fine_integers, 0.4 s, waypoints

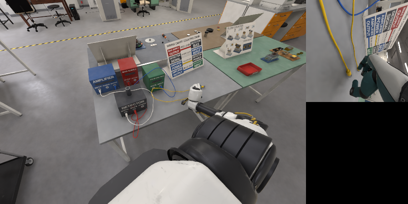R 288 -697 891, -29 -68 -67, 92 -39 0, 20, tips 17 22 106, 17 71 107, 6 43 74, -10 40 66, -22 39 60. Base. Head -38 52. Camera 49 -53 1536, 48 -38 -79, -62 -79 0
28798,-69737,89134,21020,13907,-9345,1972,1678,2250,10637,1676,7105,10744,612,4339,7438,-991,4021,6577,-2154,3896,6009,0,0,0,-6649,9075

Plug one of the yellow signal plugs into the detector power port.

28765,-69931,87274,21023,13906,-9336,1213,1778,2750,10637,1776,6605,10744,625,4343,7421,-995,4016,6557,-2131,3896,5994,2,-1,1,-6640,9075
